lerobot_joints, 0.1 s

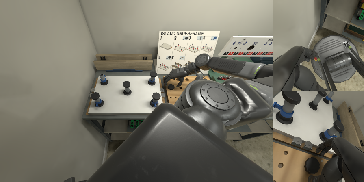R joints 92 127 -116 107 119 -46 -68, 171 -536 885, 0 0 -100, 87 49 0, 60, tips 15 9 124, 24 84 125, 6 84 125, -10 41 66, -21 40 59. L joints -34 10 -4 140 22 -102 28, 101 145 789, -61 -35 -71, -75 -2 66, 96, tips 15 12 123, 21 -106 124, 4 -106 125, -13 -107 122, -28 -104 102. Torso joints 336. Base. Head -46 54. Camera 44 -55 1417, 40 -42 -81, -72 -69 1
{"right_j1.pos": 91.8, "right_j2.pos": 126.6, "right_j3.pos": -115.8, "right_j4.pos": 107.2, "right_j5.pos": 119.1, "right_j6.pos": -45.9, "right_j7.pos": -68.3, "right_grip.pos": 63, "right_thumb_x.pos": 14.6, "right_thumb_y.pos": 9.2, "right_thumb_z.pos": 124.3, "right_index_x.pos": 24.2, "right_index_y.pos": 84.4, "right_index_z.pos": 125.3, "right_middle_x.pos": 6.1, "right_middle_y.pos": 84.2, "right_middle_z.pos": 125.5, "right_ring_x.pos": -10.0, "right_ring_y.pos": 40.6, "right_ring_z.pos": 66.1, "right_little_x.pos": -21.1, "right_little_y.pos": 39.5, "right_little_z.pos": 59.0, "left_j1.pos": -34.2, "left_j2.pos": 10.3, "left_j3.pos": -4.0, "left_j4.pos": 139.5, "left_j5.pos": 22.4, "left_j6.pos": -102.0, "left_j7.pos": 28.5, "left_grip.pos": 100, "left_thumb_x.pos": 15.0, "left_thumb_y.pos": 12.0, "left_thumb_z.pos": 123.1, "left_index_x.pos": 21.1, "left_index_y.pos": -105.7, "left_index_z.pos": 124.2, "left_middle_x.pos": 4.0, "left_middle_y.pos": -106.2, "left_middle_z.pos": 125.3, "left_ring_x.pos": -12.5, "left_ring_y.pos": -106.9, "left_ring_z.pos": 121.5, "left_little_x.pos": -28.1, "left_little_y.pos": -104.4, "left_little_z.pos": 102.2, "t1.pos": 335.6, "forward.pos": 0.0, "left.pos": 0.0, "turn_left.pos": 0.0, "pan.pos": -46.0, "tilt.pos": 54.0}

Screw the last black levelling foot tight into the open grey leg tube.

{"right_j1.pos": 92.2, "right_j2.pos": 126.4, "right_j3.pos": -117.6, "right_j4.pos": 107.0, "right_j5.pos": 118.5, "right_j6.pos": -44.0, "right_j7.pos": -68.7, "right_grip.pos": 52, "right_thumb_x.pos": 14.6, "right_thumb_y.pos": 14.3, "right_thumb_z.pos": 124.3, "right_index_x.pos": 24.2, "right_index_y.pos": 79.4, "right_index_z.pos": 125.3, "right_middle_x.pos": 6.1, "right_middle_y.pos": 79.2, "right_middle_z.pos": 125.5, "right_ring_x.pos": -10.0, "right_ring_y.pos": 40.7, "right_ring_z.pos": 66.2, "right_little_x.pos": -21.5, "right_little_y.pos": 39.5, "right_little_z.pos": 58.4, "left_j1.pos": -34.2, "left_j2.pos": 10.3, "left_j3.pos": -4.0, "left_j4.pos": 139.5, "left_j5.pos": 22.4, "left_j6.pos": -102.1, "left_j7.pos": 28.5, "left_grip.pos": 100, "left_thumb_x.pos": 15.1, "left_thumb_y.pos": 12.0, "left_thumb_z.pos": 123.1, "left_index_x.pos": 21.1, "left_index_y.pos": -105.7, "left_index_z.pos": 124.2, "left_middle_x.pos": 4.0, "left_middle_y.pos": -106.2, "left_middle_z.pos": 125.3, "left_ring_x.pos": -12.5, "left_ring_y.pos": -106.9, "left_ring_z.pos": 121.5, "left_little_x.pos": -28.1, "left_little_y.pos": -104.4, "left_little_z.pos": 102.2, "t1.pos": 335.6, "forward.pos": 0.0, "left.pos": 0.0, "turn_left.pos": 0.0, "pan.pos": -45.9, "tilt.pos": 53.8}
